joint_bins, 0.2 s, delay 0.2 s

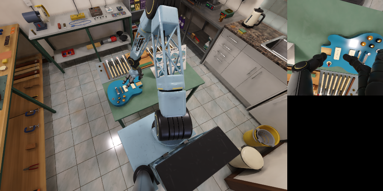R joints 24 52 18 113 -42 22 -68, 641 -92 204, 0 0 -100, -9 100 0, 49, tips 0 -38 176, 30 124 157, 0 35 178, -30 125 157. Torso joints 824. Camera -2 172 1118, 43 -23 -87, -48 -88 0

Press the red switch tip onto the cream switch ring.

done
